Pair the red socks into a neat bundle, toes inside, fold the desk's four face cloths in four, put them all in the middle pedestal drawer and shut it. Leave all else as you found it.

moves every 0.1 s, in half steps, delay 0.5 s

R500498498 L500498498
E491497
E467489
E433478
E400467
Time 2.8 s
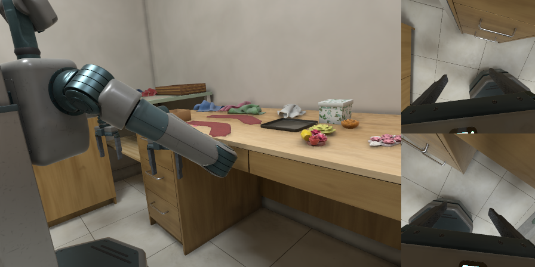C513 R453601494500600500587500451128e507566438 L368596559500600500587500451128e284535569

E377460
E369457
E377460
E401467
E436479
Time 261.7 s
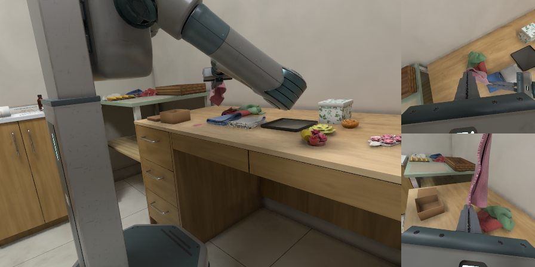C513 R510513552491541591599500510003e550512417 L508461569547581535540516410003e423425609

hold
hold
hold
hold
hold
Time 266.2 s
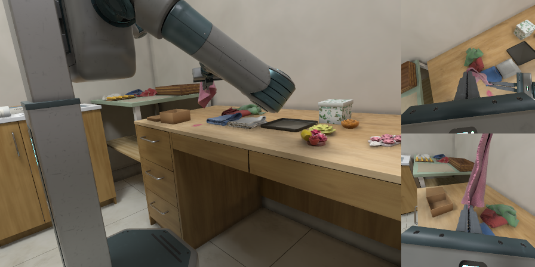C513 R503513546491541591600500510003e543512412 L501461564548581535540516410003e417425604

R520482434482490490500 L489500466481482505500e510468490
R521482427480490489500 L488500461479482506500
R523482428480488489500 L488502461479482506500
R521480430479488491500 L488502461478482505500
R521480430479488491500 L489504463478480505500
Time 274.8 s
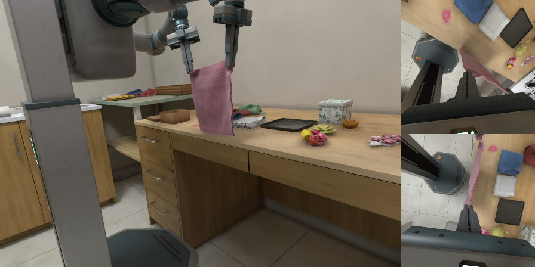C513 R524495458487599508577505563003e562448376 L489496499512592462598482488003e438453596

R547552541499500502500 L545550542498488506500
R547548541499500502500 L547548541496490507500
R548546539497500500500 L547546541496490507500e501520496
R545544537496500502500 L544546538498490506500
R542542534 L542542537498490506500
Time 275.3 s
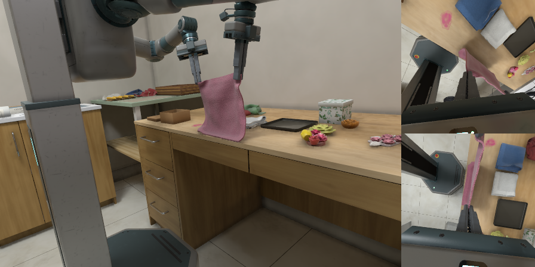C513 R532507465485599506577508563003e563455380 L498508506509591460599488496003e436461596

R539538534499500502500 L539538534498490506500
R536536532499500502500 L536536532498492506500
R534534531 L534536531498492506500
R534534531497500503500 L534534531499494504500
R536532532e504510537 L536534532498494506500
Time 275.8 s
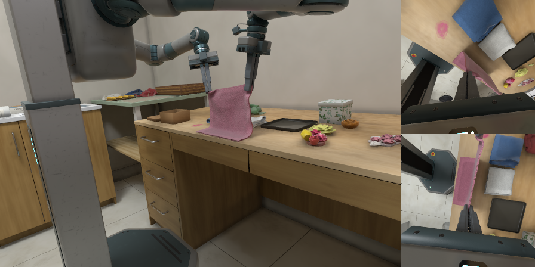C513 R543517474482598504577511563003e564460387 L508518514507591458600493503003e436466595

R537532533497500503500 L537532533498494506500
R540532533497500503500 L539534534498494506500
R541534536497498503500 L541534536496494505500
R540532533497498503500 L539532534496496505500
R527522524 L528522526
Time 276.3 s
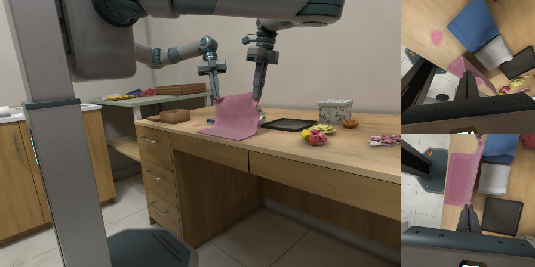C513 R551525480480598502577514563003e564464394 L516526521505590457600498508003e439470592

hold
R502500504
hold
hold
hold
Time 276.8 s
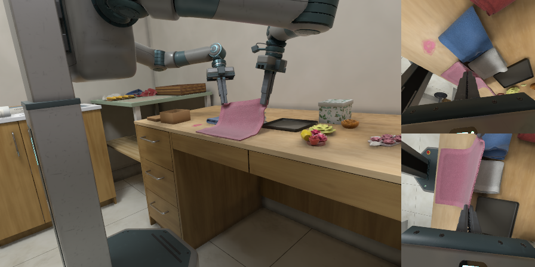C513 R559532487477597500576518563003e565467402 L525533528502589454599503511003e443473589

hold
hold
R499496502
hold
hold
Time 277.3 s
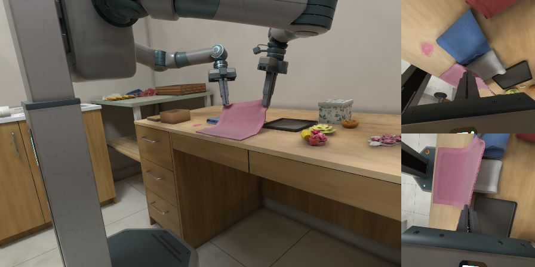C513 R560533488478597500576517563003e565467403 L525534529503589455599503511003e443473588

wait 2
R478496479505500497500 L480496481507500495500
R459496459511500493500 L464496462512502489500
R446496443516500490500 L449496448517504486500
R440496441519500490500 L445496444518506481500
R440502441522498489500 L445502444519508480500e483496512
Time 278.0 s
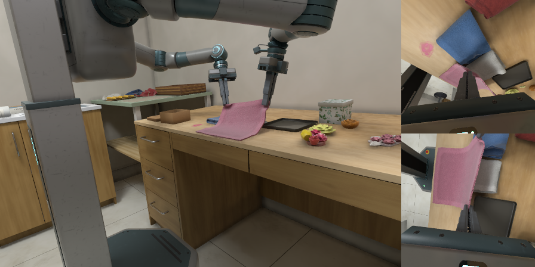C513 R560532488478597500576517563003e565467403 L525534529503589455599503511003e443473588

R443510443523498491500 L445510447519508480500e488496508
R445518444524498489500 L447516449521508478500
R448524447526498487500 L450522451522506479500
R453528454524498486500 L455526458521506481500
R456528462524498486500 L461528463518506481500
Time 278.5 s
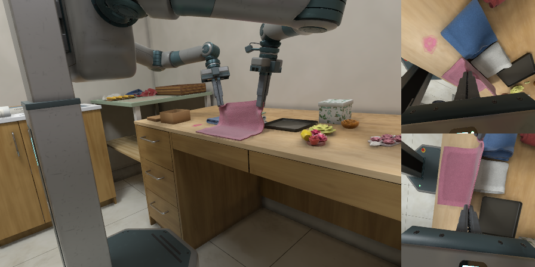C513 R551532478485598511576504564003e562467385 L516534519511593465599491508003e439473592

R463530467523498488500 L465530467517506483500
R467532471523500488500 L467532471515506484500
R470532473522500489500 L472530474514504486500
R472532477522500489500 L475530477513504487500
R474530478519498490500 L477528481510504488500
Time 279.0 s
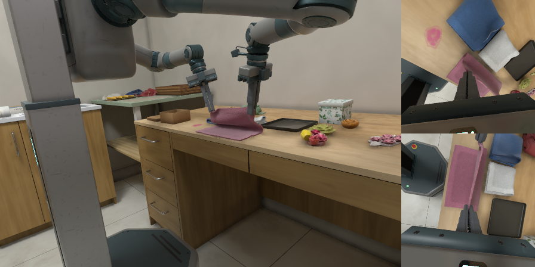C513 R540538467494596528575486565003e554468364 L506539510524595478597475500003e438475591

R475528480519498490500 L478526482509504489500
R478526482516498490500 L480526484509504489500
R481526485516500490500 L481524485509502492500e497542482
R485526487515500491500 L485524487508502494500e492546481
R485524490514500493500 L485522490507502495500e488546483
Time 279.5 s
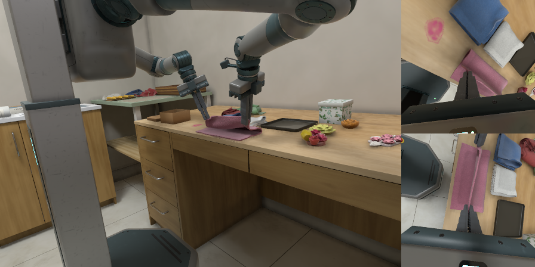C513 R534545462501590543573470561003e547467351 L501545504533593487594466494003e439482588

R488514493 L489514494504502495500
R493506496 L494506498503500497500
hold
hold
hold
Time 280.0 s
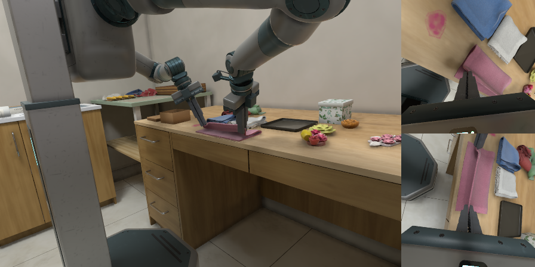C513 R531551458507585553570459558003e541468344 L497551501538592491592461490003e438490584

L497498500
R497498500500500500511 L497498500500500500511
R494498498497500503500 L492498501
R489496494494500508515 L487496503500500500517
R486496491490500512500 L483496505
R486494491487500515500 L482494503
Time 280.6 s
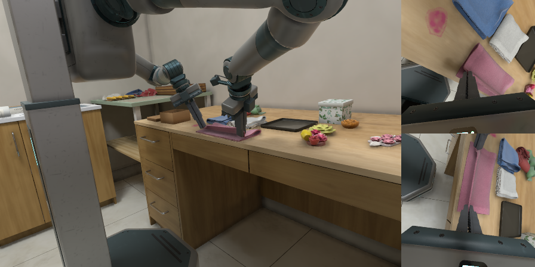C513 R530552458507584554570457557003e541468343 L497552501539592492591460490003e437493584

R488492490485500516500 L482490503e486506504
R490486490483502517500 L482486500e486512501
R492480488482502519500 L482480500e486516499
R493476486481504520500 L482476500e487514500
R495474488480504518500 L483474502
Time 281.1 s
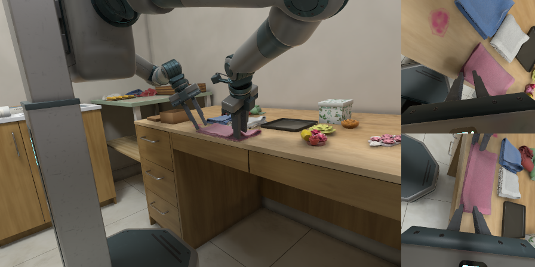C513 R529552457502587550573464559028e542467344 L495551501539592492591460490028e436493584

R495474491482506516500 L485472506
R495476496484506513500 L487474510
R496478499487508510503 L489474514500500500503
R497478503488510508500 L490476518500502500500
R496480505488512505500 L489476522
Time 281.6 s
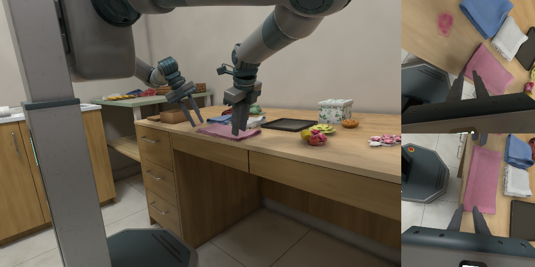C513 R527548454491592539577482561028e544465347 L492548501539592492591460490028e433495584

R496480507488512505500 L491476526502502501500
R494480511488514505500e520504532 L493476531503502503500
R495480512488516505500e521504535 L496474536502504504500
R494480513488518505504e521504535 L497474539502506504503
R492482516489520504500 L497476544502506504500
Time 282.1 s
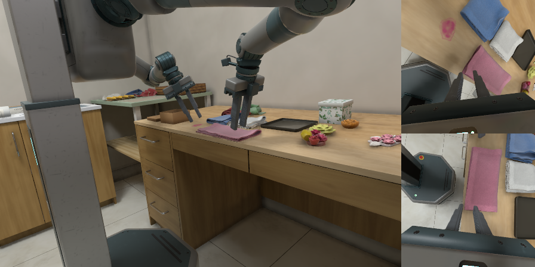C513 R527544454486594530582494557031e547465351 L490543504539592492591460489031e431492587

R492482519489522504500 L498474547502506504503
R492482522489524504500 L499476551503506505500
R494482523487524503503 L501474555503508505500
R493482525487526503500 L502476561505508507500
R491482526487528500500 L504474565505508507500e470448530
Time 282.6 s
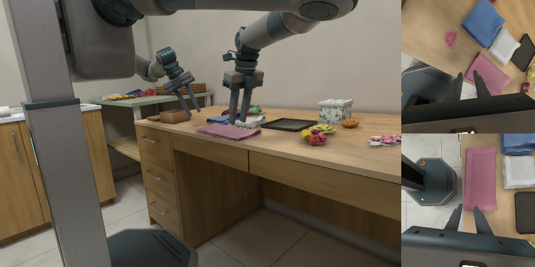C513 R527540456485596524588502547035e551466358 L489538512537593492592463486034e428485593

R490482531487530500500 L505476569505508507500e469448529
R489484532487530500503 L507474573504510508504
R491484536487532500500 L508474576504510508500
R491484536487534500500 L509474580505510509500
R491484539488536498500 L511474584506510508500
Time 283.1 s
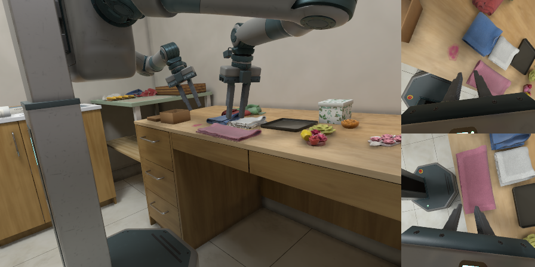C513 R525537461487597518595508529038e555469367 L490533524532594493592467480035e422476599

R491484542487536497500 L513474588505512509500
R490486546487538497500 L513474591505512509500
R491486549485540496504 L515474595507512511503
R489486551485540496500 L517476599507514511500
R491486552485542496500e510500599 L517476602507514511500
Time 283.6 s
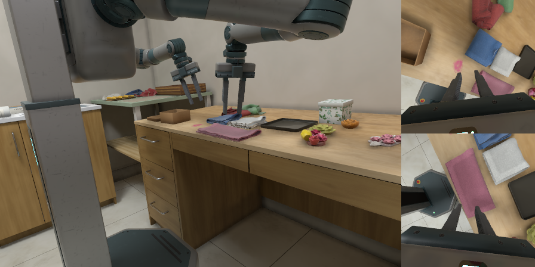C513 R524533469490599511599509505041e560472382 L492528540526596494592474472039e415466604

R491486555487542494500 L519474606507514511500
R493488553487542494500 L519474603507514511500e506466502
R494492539491530495500 L513480575506510508500
hold
hold
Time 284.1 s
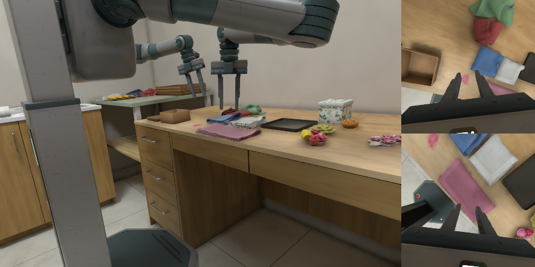C513 R522531479495600503597506475045e563474402 L496523560518598496591482462042e411458606

hold
hold
hold
hold
hold
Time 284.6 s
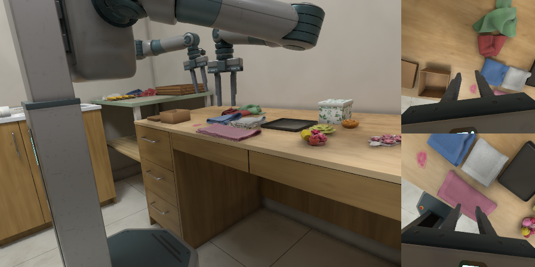C513 R522530487497600497590501457045e563474415 L499520575512599498589488456042e411454607

R500500497
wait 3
R482508516498514496500e496500536 L502500510503504500500
R467518535496528492500e495494569 L508500522504508498500
R455526549495536491500e488500594 L512500530507510498500
R453530552496538489500e482510594 L513502534507512498500
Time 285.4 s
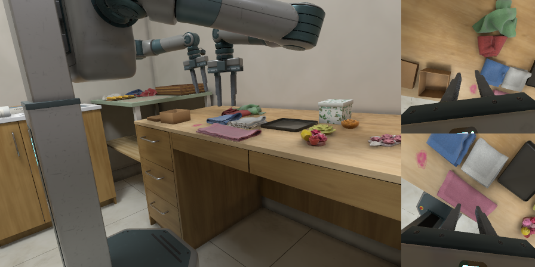C513 R522530487498600498590501457045e563474414 L499520575512599499589488456042e411454607

R454530547496536489500e481508590 L515502533508512496500
R457530543498534490500e480500584 L516502531508514496500
R463530539496530492500e479502576 L517502530508514496500
R465530536498526493500e476510568 L517502530507514498500
R468532533497522495500 L519504531507514498500
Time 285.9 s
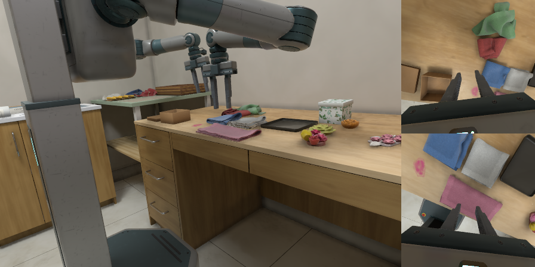C513 R516534493502600495581496442045e562474427 L501520579513599501586489451042e412453607

R470532530498518496500 L519504531507516498500
R474532525500514497500 L519504531507516498500
R479532522500510497500 L520504529507516498500
R482532519 L520504529507516498500
R485532516 L520506529507518498500
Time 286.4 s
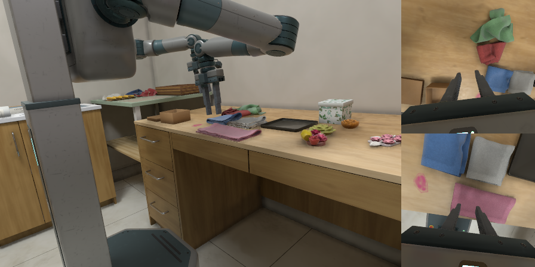C513 R508540502507599491566489426045e557476443 L504521586515599504581490442042e412453606

R487532513 L522506531507518498500
R488532511 L524508530507518498500
R491534508 L524508530507520498500
R492532506 L523508529507518498500
R495522503 L515504520506514499500
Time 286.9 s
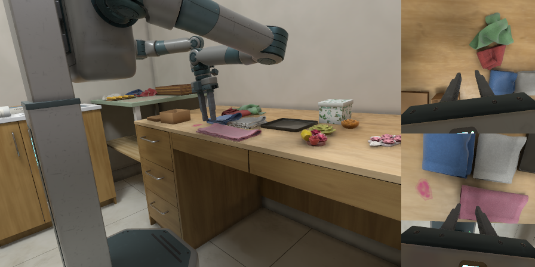C513 R504548507508599490560487421045e553481449 L509522593517598507573492432042e414454606

R497510500 L508500509
hold
L501496498501500498500
hold
hold
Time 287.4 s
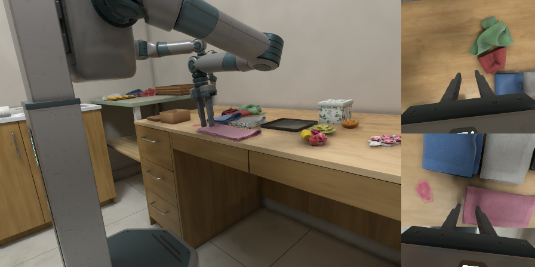C513 R502555510507599490560487421045e550485451 L514525599519598508563494423042e416455605

hold
hold
L501498496
hold
hold
hold
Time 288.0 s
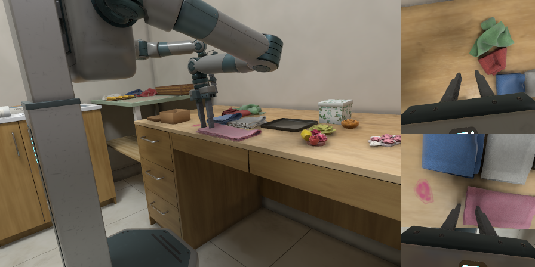C513 R502555510508599490561487421045e550485451 L514525600520598509562495422042e416455605

hold
R500502497
R500504497
R500506497
R500506497
R500506497
R500506497
R502504494
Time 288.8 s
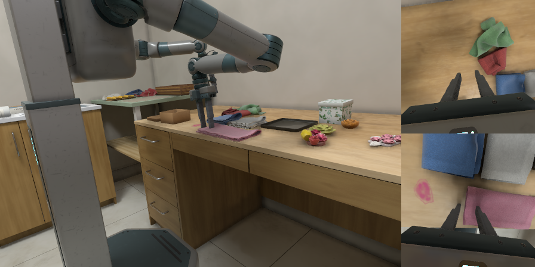C513 R502555510508599490560487421045e550486451 L514525599520598509563495422042e417455605

R504504493500500500495
R506504489498500499500
R506502489497500497493
R507502488 L500496497
R507502488497500497494
R507502488497500497500
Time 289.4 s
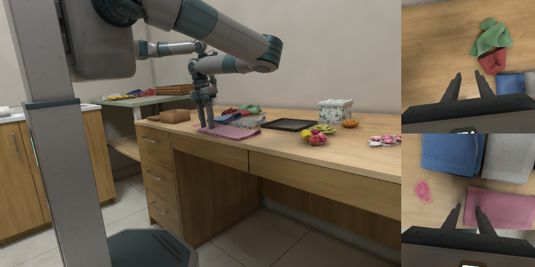C513 R502556510507599490561488421046e550486450 L514525599520598509563495422042e417455605

R507502488495500496494
R507500488495500496500
R505502488495500496494
R505500488495500496500
R503502490495500496494
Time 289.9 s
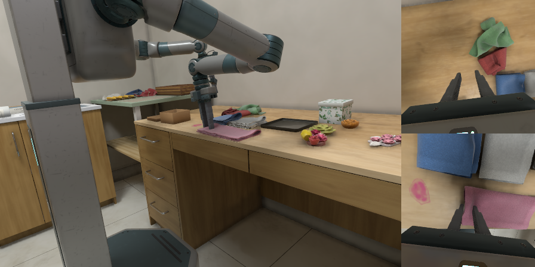C513 R503556508509599488560485422027e551486450 L514525599520598509563495422042e417455605

hold
R502502494498500499497
hold
R501502496500500500497
hold
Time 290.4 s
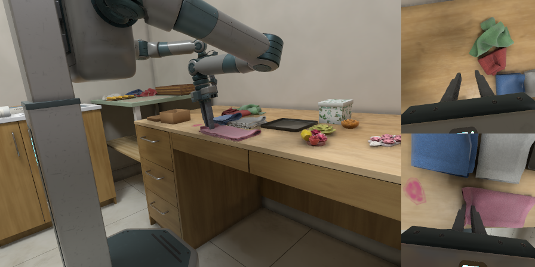C513 R504556506512598485560481422010e550485451 L514525599520598509563495422042e417455605

hold
R500504497
hold
hold
R500498497e503490503
